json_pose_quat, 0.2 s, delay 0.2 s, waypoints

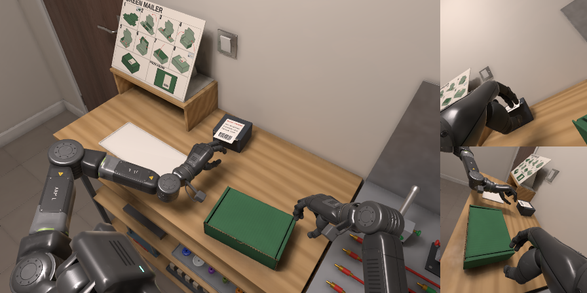R 598 -168 956, -13 16 -98, 45 89 8, 39, tips 15 20 124, 24 74 125, 7 74 125, -10 40 66, -21 39 59. L 673 188 912, 80 -8 -60, -60 -10 -79, 22, tips 14 -28 124, 23 -65 125, 6 -66 126, -10 -40 66, -21 -39 60. Base. Camera 142 -248 1686, 53 44 -73, 63 -77 0
{"right": {"position": [0.598, -0.168, 0.956], "rotation": [0.081, -0.226, -0.969, -0.063], "gripper": 0.039, "thumb": [0.015, 0.020, 0.124], "index": [0.024, 0.074, 0.125], "middle": [0.007, 0.074, 0.125], "ring": [-0.010, 0.040, 0.066], "little": [-0.021, 0.039, 0.059]}, "left": {"position": [0.673, 0.188, 0.912], "rotation": [0.274, -0.651, 0.613, -0.354], "gripper": 0.022, "thumb": [0.014, -0.028, 0.124], "index": [0.023, -0.065, 0.125], "middle": [0.006, -0.066, 0.126], "ring": [-0.010, -0.040, 0.066], "little": [-0.021, -0.039, 0.060]}, "base": [0.000, 0.000, 0.000]}

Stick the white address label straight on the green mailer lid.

{"right": {"position": [0.607, -0.163, 0.960], "rotation": [0.039, -0.082, -0.995, -0.028], "thumb": [0.015, 0.019, 0.124]}, "left": {"position": [0.711, 0.236, 0.897], "rotation": [0.318, -0.616, 0.594, -0.408], "gripper": 0.023, "thumb": [0.015, -0.028, 0.124], "ring": [-0.010, -0.040, 0.067], "little": [-0.020, -0.039, 0.059]}, "base": [0.000, 0.000, -0.001]}
